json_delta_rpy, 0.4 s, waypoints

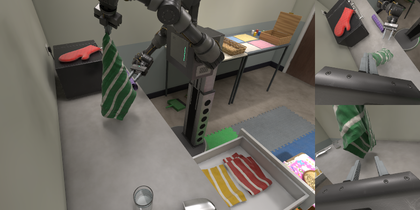R 461 -28 1096, 77 59 -26, 61 -80 0, 42. L 590 85 1456, 0 -56 -83, -67 62 -42, 2. Camera 772 1011 1739, -34 -70 -63, -90 43 0

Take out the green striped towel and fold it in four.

{"right": {"position": {"x": 123.6, "y": 73.0, "z": -38.4}, "rotation": {"roll": -0.1, "pitch": -0.1, "yaw": -12.3}, "grip": 0.36}, "left": {"position": {"x": 0.0, "y": 0.6, "z": -0.2}, "rotation": {"roll": 0.0, "pitch": 0.0, "yaw": 0.1}, "grip": 0.00}}
